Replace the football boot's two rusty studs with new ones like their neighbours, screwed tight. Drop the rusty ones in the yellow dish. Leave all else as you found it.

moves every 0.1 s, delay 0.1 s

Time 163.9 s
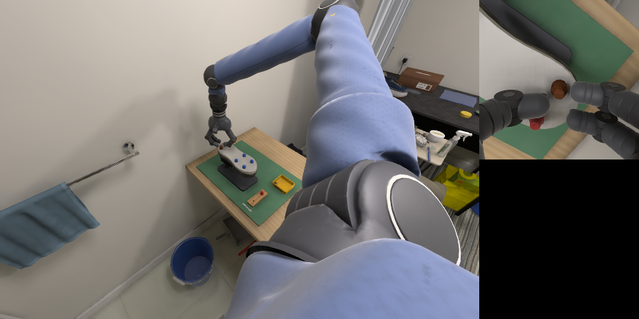C544 R480668450500600500406500535017t500479659i515519660m485518660e568527412 E450544

R503499496500547500500
R502499496500543500500e496500501
R500500496500536500500e489489501
R500499497500521500500e491488500
R500498498500508500500
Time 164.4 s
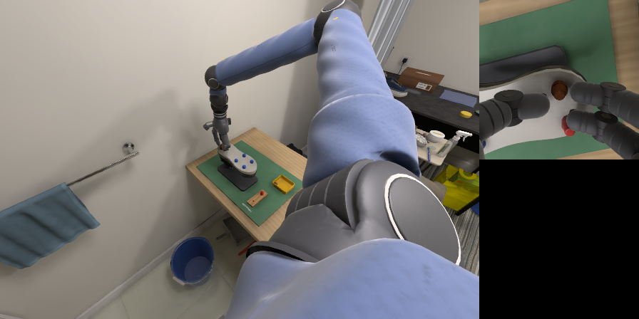C544 R481669449500600500462500592017t500479659i515519660m485518660e569528411 E450544

hold
hold
R501499498
hold
hold
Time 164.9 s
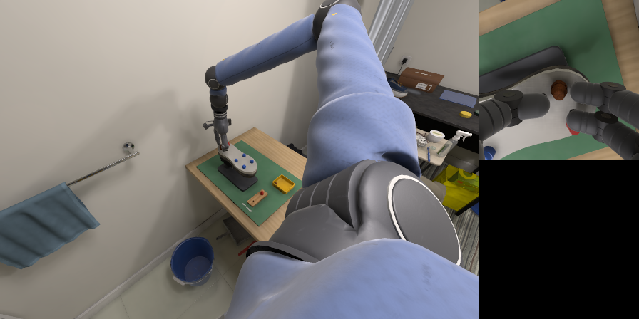C544 R481669448500600500469500595017t500479659i515519660m485518660e569526411 E450544

R500499498
hold
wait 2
R500498499501499500500t500506500i500495500m500495500
R500497499e493497501
Ri500495500m500495500e492495501
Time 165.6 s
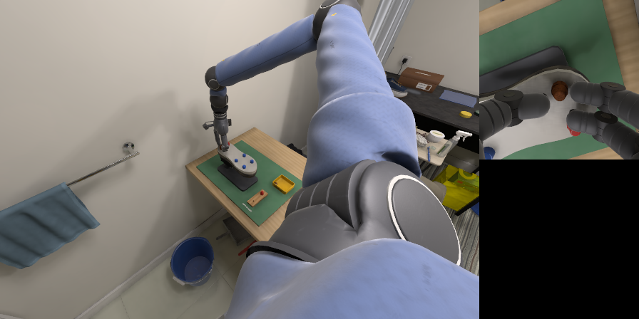C544 R482669448500600500468500595015t500481659i515518660m485518660e569526411 E450544

R500498498500499500500t500504500i500495500m500495500
Rt500499500i500495500m500495500
R500498499500499500500i500499500m500495500
R500499499500496500500t500500499i500498499m500500499
R500499499500491500500t500504497i500496497m500499498
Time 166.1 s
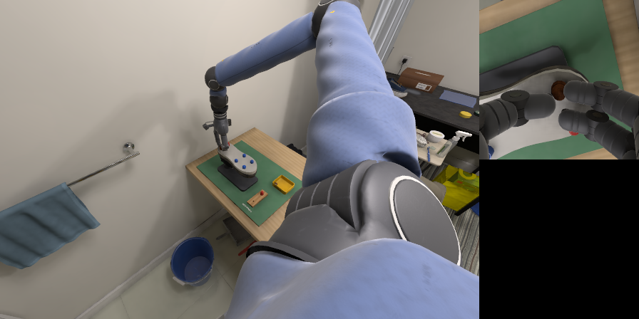C544 R481669449500600500466500594004t500485659i515513661m485510660e568525411 E450544

R500498499500483500500t500508496i500494496m500497497
R499498499500474500500t500510495i500492496m500494497
R498498500500464500500t500509495
R498498501500455500500t500509495i500490495e487494501
R497498501501451500500i500489495
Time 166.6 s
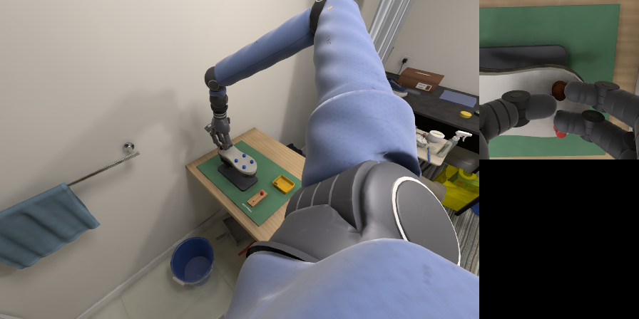C544 R481669449500600500432500573001t500486659i515514661m485505657e565521411 E450544

R496498500501450500500t500509495m500499500
R496498499500450500500
R496498499500451500500
R496499498500450500500
R496499497501449500500
